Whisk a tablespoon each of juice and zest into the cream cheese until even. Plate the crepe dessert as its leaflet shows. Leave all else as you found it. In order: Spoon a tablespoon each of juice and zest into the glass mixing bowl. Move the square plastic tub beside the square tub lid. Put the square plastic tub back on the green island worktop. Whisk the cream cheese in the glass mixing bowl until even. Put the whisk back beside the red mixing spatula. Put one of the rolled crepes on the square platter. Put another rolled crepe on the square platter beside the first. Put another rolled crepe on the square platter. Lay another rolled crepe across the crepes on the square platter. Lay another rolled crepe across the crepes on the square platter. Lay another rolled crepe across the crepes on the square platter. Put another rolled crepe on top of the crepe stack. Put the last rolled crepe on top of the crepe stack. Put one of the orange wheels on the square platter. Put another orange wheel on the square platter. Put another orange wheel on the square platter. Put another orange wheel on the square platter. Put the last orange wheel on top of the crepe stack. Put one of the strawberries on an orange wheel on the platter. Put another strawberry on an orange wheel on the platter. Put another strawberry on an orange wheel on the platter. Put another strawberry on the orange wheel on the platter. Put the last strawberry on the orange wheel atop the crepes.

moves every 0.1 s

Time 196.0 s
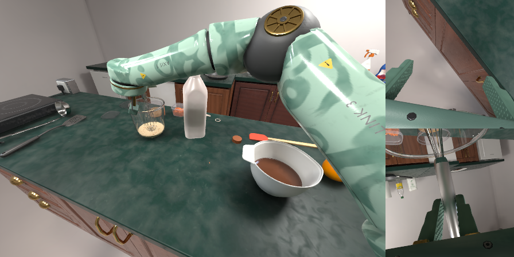C535 R454540383479532592403501477019e532506307 L380550280481584551594500534102e366544196 E481534

hold
hold
hold
R501499499
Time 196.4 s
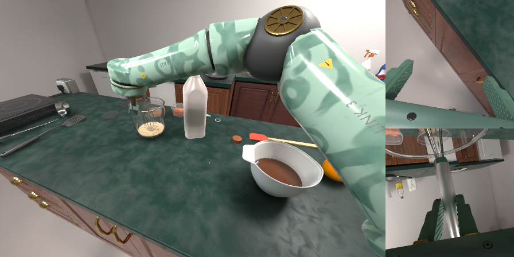C535 R454540383479532592403501477019e532506307 L380550280481584551594500534102e366544196 E481534

hold
hold
hold
hold
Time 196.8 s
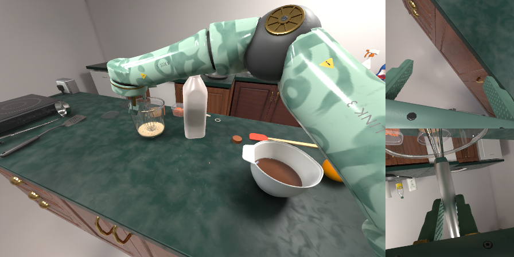C535 R454540382479532592403501477019e532506307 L380550280481584551594500534102e366544196 E481534

hold
hold
R490499500
R482498497
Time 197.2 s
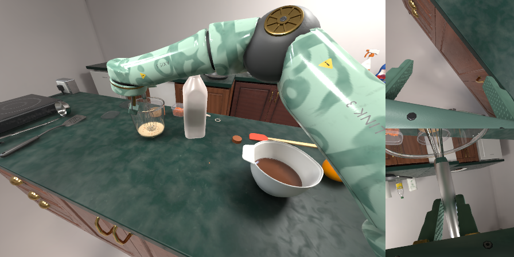C535 R453540383479532592403501477019e531507307 L380550280481584551594500534102e366544196 E481534

R491499483
R510498472
R531498486
R538499510
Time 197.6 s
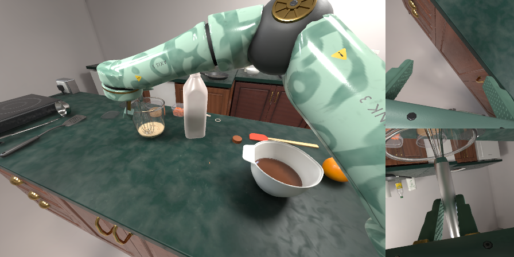C535 R454539376478531592403501477019e534503305 L380550280481584551594500534102e366544196 E481534

R523501534
R499501542
R473499527
R459497504
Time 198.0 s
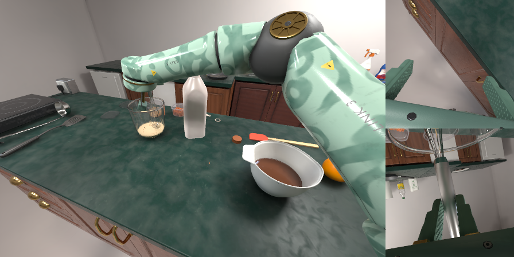C535 R456540389479533592403501477019e533509309 L380550279481584551594500534102e366543196 E481534

R465497476
R485498460
R515499463
R536499478e534477501
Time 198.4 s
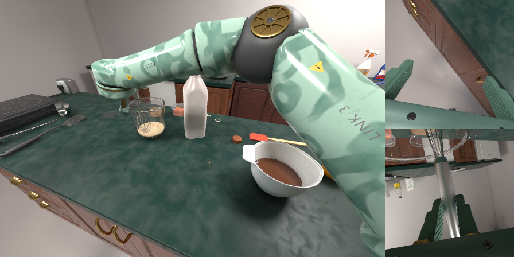C535 R450540378479531592403501477019e529505305 L380550280481584551594500534102e366544196 E481534

R539500506e536491509
R528500529
R503500539
R478499533
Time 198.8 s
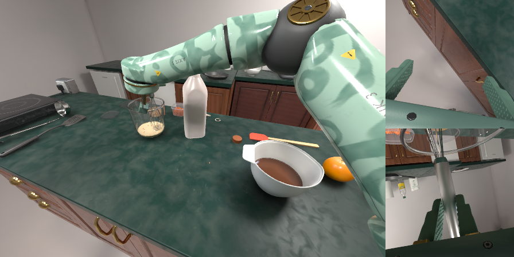C535 R460539386479532592403501477019e537505308 L380549279481584551594500534102e366543196 E481534

R461499508
R461498482
R482498463
R509498459
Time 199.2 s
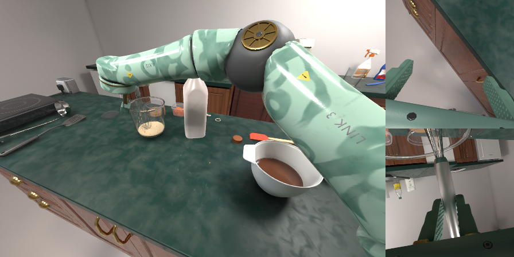C535 R447539382479532592403501477019e526509305 L380550279481584551594500534102e367543196 E481534

R533499476
R543500499
R531500525
R510500540
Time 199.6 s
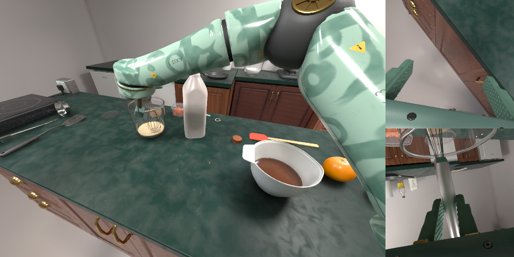C535 R460539380478532592403501477019e538502307 L380549279481584551594500534102e366544196 E481534

R482500534
R463499516
R461498487501500500500
R475498465
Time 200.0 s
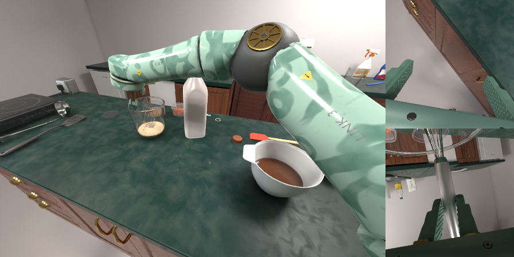C535 R451539389479532592403501477019e527510307 L380550279481584551594500534102e366543196 E481534

R503498459
R529499470
R541500496
R536500521
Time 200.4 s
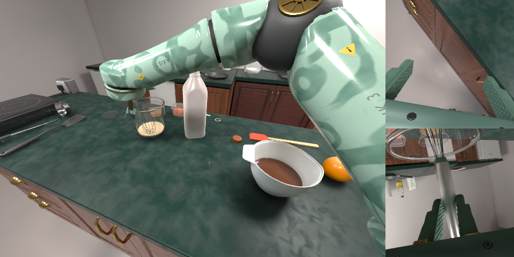C535 R456539376478531593403501477019e534501305 L380549279481584551594500534102e366544196 E481534

R513500538
R487500538
R466500519
R459499493
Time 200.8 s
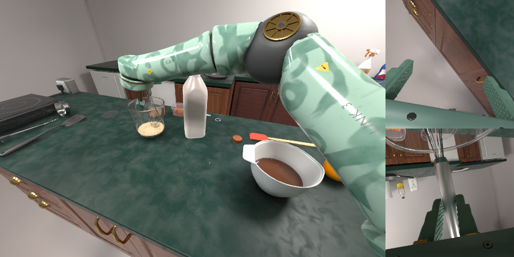C535 R455539389479532592403501477019e531509308 L380550279481584551594500534102e366543196 E481534

R473498469
R497497457
R524498468
R540499489
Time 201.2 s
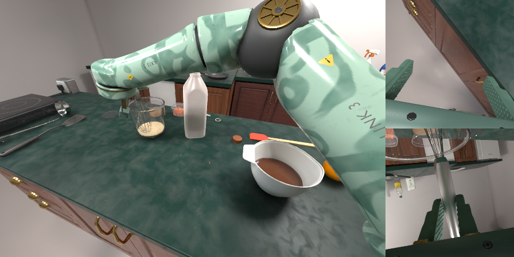C535 R449539377479531593403502477019e530503304 L380550279481584551594500534102e366543196 E481534

R536501517
R521501536
R492501538
R469499526
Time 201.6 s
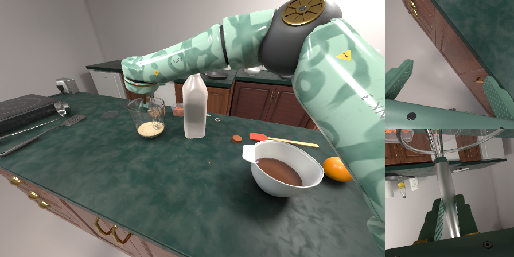C535 R459539387479532592403501477019e535505308 L380549279481584551594500534102e366543196 E481534

R460498497
R468498472
R493498460
R519499463e523474495
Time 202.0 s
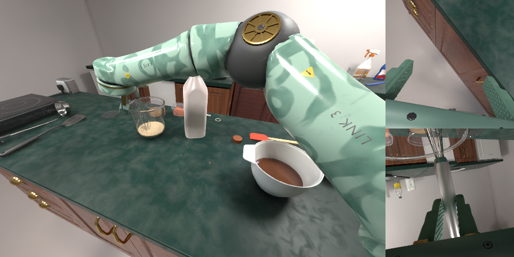C535 R448539380479531593403502477019e526507304 L380550279481584551594500534102e367543196 E481534

R538499486
R541500511
R523501533
R498500541
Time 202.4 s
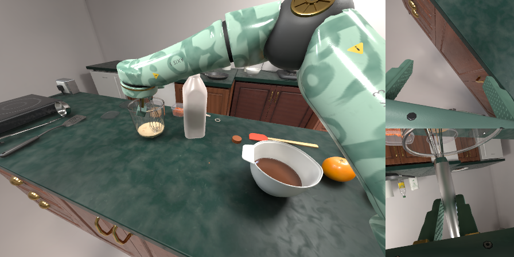C535 R460539382479532592403501477019e538503307 L380550280481584551594500534102e366544196 E481534

R472500527
R459499505
R466498477
R486498460
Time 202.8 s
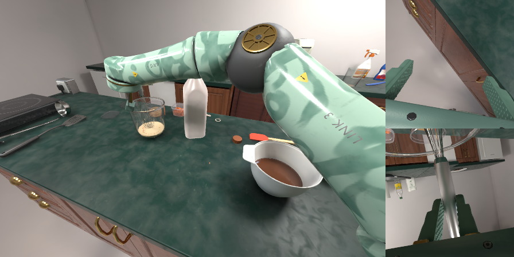C535 R449540388479532592403502478019e526510306 L380550279481584551594500534102e366544196 E481534

R515498462
R536499478
R540500506
R529501529
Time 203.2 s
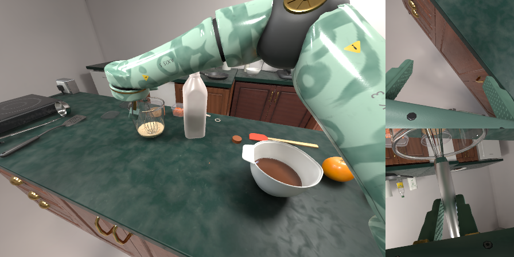C535 R458539377478531593403501477019e536501305 L380550280481584551594500534102e366544196 E481534

R502500534
R479499524
R477499501
R489496484
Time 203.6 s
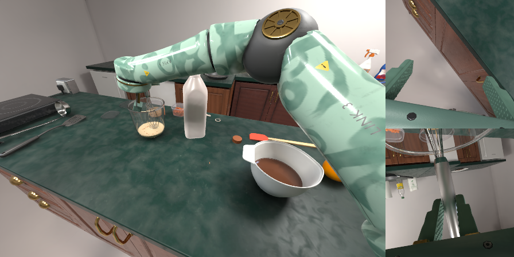C535 R455540386479532592403502477019e532507307 L380550279481584551594500534102e367543196 E481534

R498486484
R500476492
R499468498
R500464500
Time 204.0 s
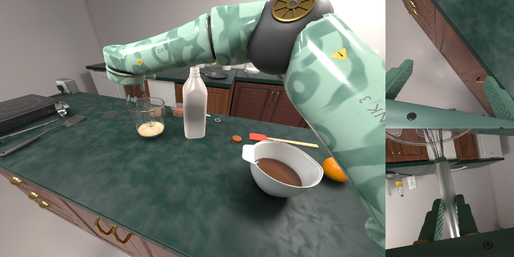C535 R454532383479532592403502477019e532502304 L380550280481584551594500534102e366544196 E481534

R500458499
R501452499
R500444499
R500442500
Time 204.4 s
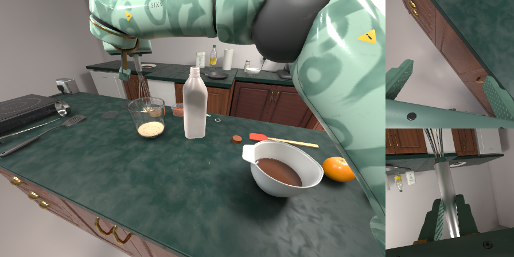C535 R454512383479532592403502477019e531498300 L380550280481584551594500534102e366544196 E481534

R500449499
R501460499
R500478499
R500491500
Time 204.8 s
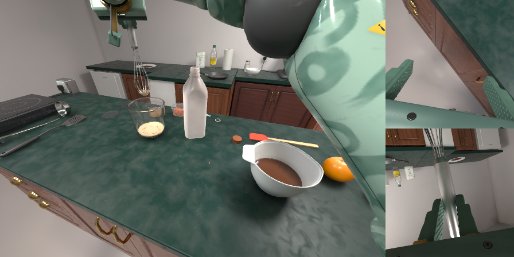C535 R454496382479532592403502477019e527497297 L380550280481584551594500534102e366544196 E481534

hold
hold
hold
hold
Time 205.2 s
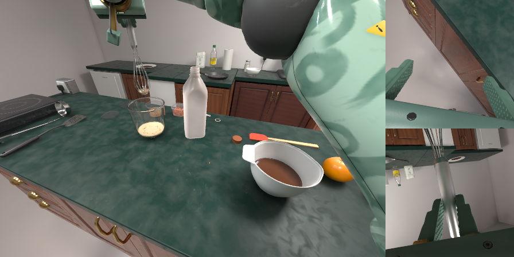C535 R454496383479532592403502477019e526497297 L380550280481584551594500534102e366544196 E481534

R501500500
hold
R501499500
hold
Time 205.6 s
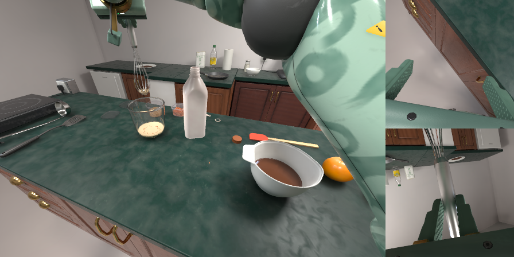C535 R454496383479532592403502477019e526497297 L380550280481584551594500534102e366544196 E481534

R501499499
hold
hold
hold
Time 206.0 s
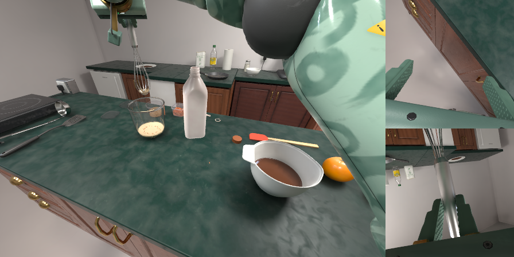C535 R454496383479532592403502477019e526497297 L380550280481584551594500534102e366544196 E481534

hold
hold
hold
hold
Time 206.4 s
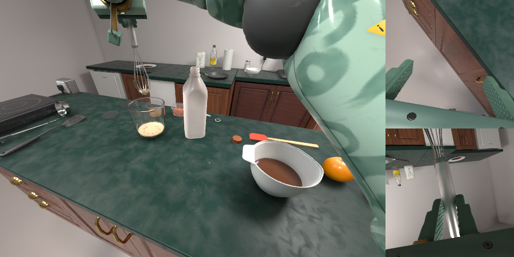C535 R454496383479532592403502477019e526497297 L380550280481584551594500534102e366544196 E481534

hold
hold
hold
hold
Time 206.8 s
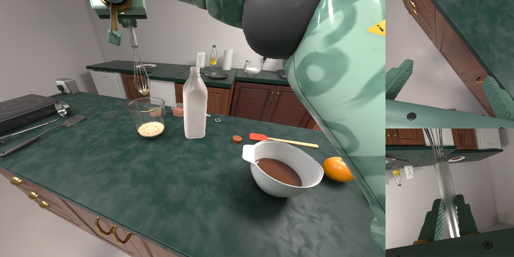C535 R454496383479532592403502477019e526497297 L380550280481584551594500534102e366544196 E481534

hold
hold
hold
hold
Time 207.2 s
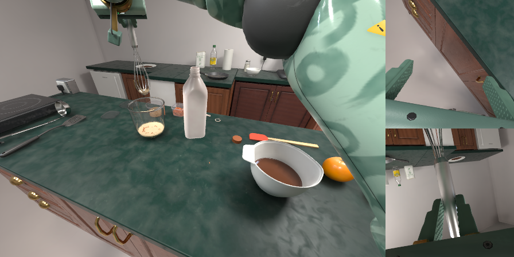C535 R454496383479532592403502477019e526497297 L380550280481584551594500534102e366544196 E481534

hold
hold
hold
hold
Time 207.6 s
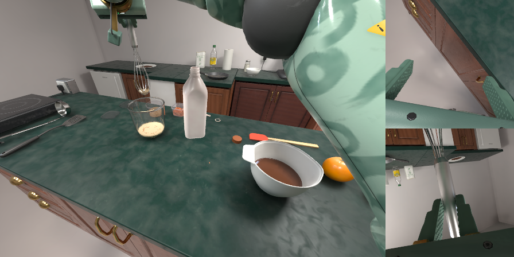C535 R454496383479532592403502477019e526497297 L380550280481584551594500534102e366544196 E481534

hold
hold
hold
hold
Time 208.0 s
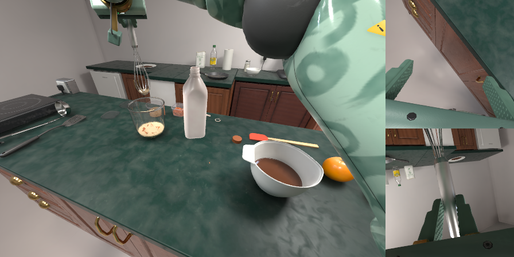C535 R454496383479532592403502477019e526497297 L380550280481584551594500534102e366544196 E481534

hold
hold
hold
hold
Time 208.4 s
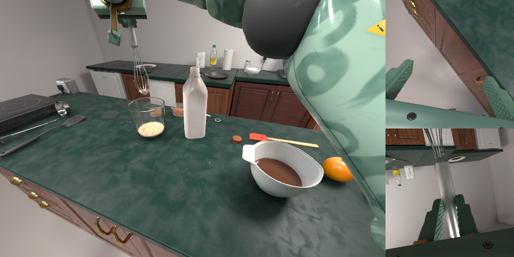C535 R454496383479532592403502477019e526497297 L380550280481584551594500534102e366544196 E481534

hold
hold
hold
hold
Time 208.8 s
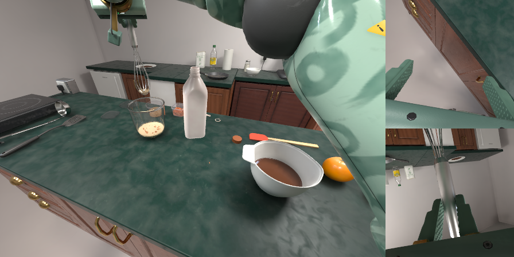C535 R454496383479532592403502477019e526497297 L380550280481584551594500534102e366544196 E481534

hold
hold
hold
hold
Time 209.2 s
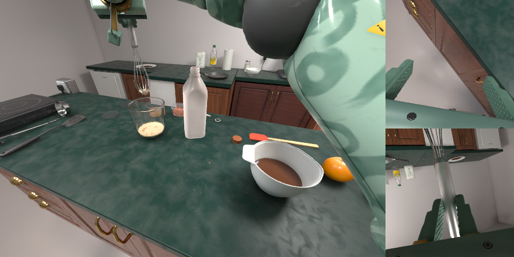C535 R454496383479532592403502477019e526497297 L380550280481584551594500534102e366544196 E481534

hold
hold
hold
hold
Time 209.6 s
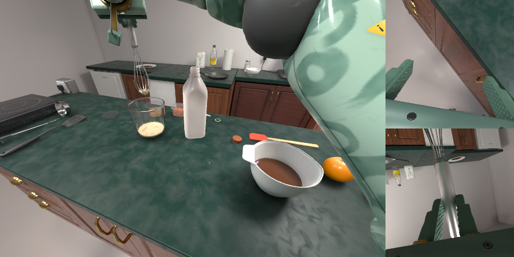C535 R454496383479532592403502477019e526497297 L380550280481584551594500534102e366544196 E481534

hold
hold
hold
hold
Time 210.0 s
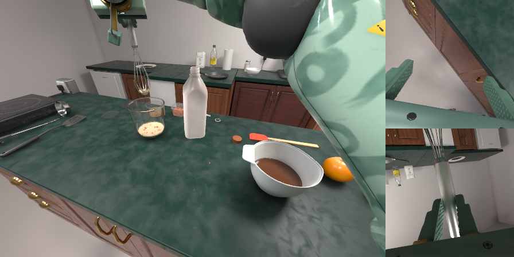C535 R454496383479532592403502477019e526497297 L380550280481584551594500534102e366544196 E481534

hold
hold
hold
hold
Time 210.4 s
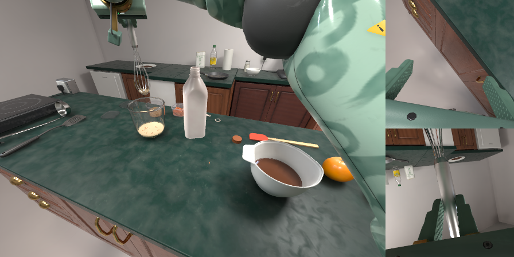C535 R454496383479532592403502477019e526497297 L380550280481584551594500534102e366544196 E481534

hold
hold
hold
hold
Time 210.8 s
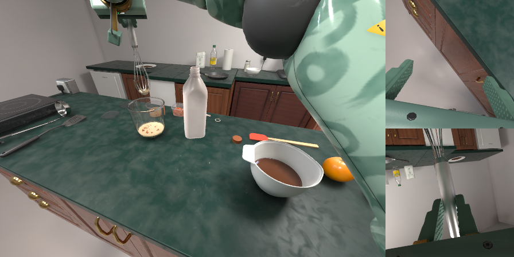C535 R454496383479532592403502477019e526497297 L380550280481584551594500534102e366544196 E481534

hold
hold
hold
hold
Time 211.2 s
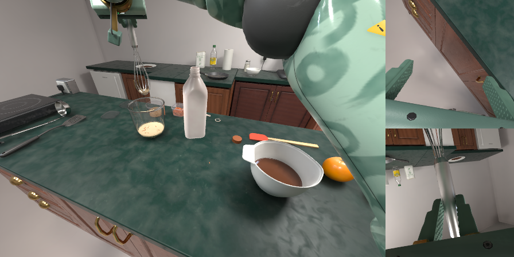C535 R454496383479532592403502477019e526497297 L380550280481584551594500534102e366544196 E481534

hold
hold
hold
hold
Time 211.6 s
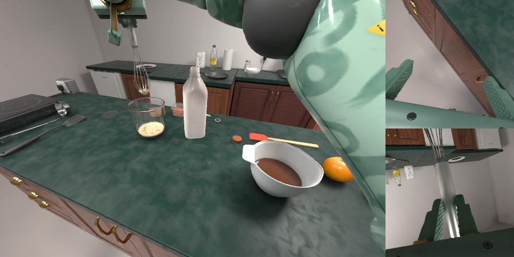C535 R454496383479532592403502477019e526497297 L380550280481584551594500534102e366544196 E481534

hold
hold
hold
hold
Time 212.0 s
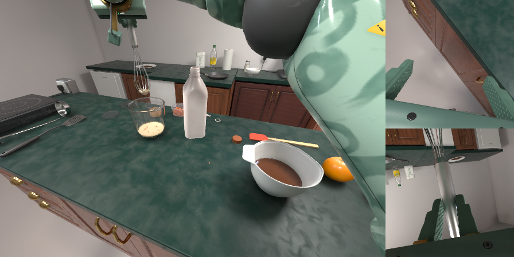C535 R454496383479532592403502477019e526497297 L380550280481584551594500534102e366544196 E481534

hold
hold
hold
hold
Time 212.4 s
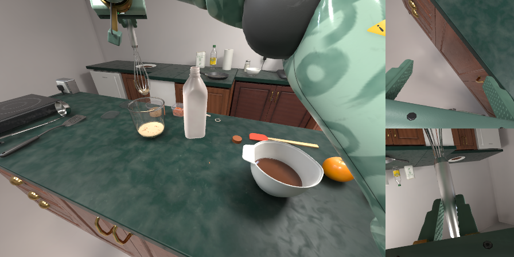C535 R454496383479532592403502477019e526497297 L380550280481584551594500534102e366544196 E481534

hold
hold
hold
hold
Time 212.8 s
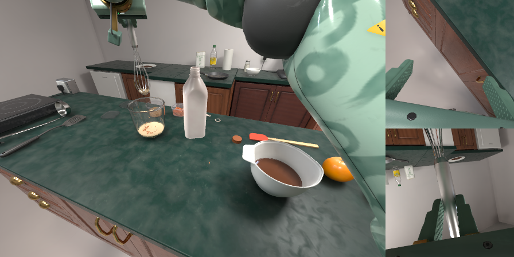C535 R454496383479532592403502477019e526497297 L380550280481584551594500534102e366544196 E481534

hold
hold
hold
hold
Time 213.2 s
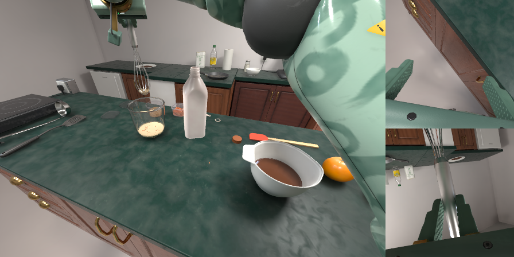C535 R454496383479532592403502477019e526497297 L380550280481584551594500534102e366544196 E481534

hold
hold
hold
hold
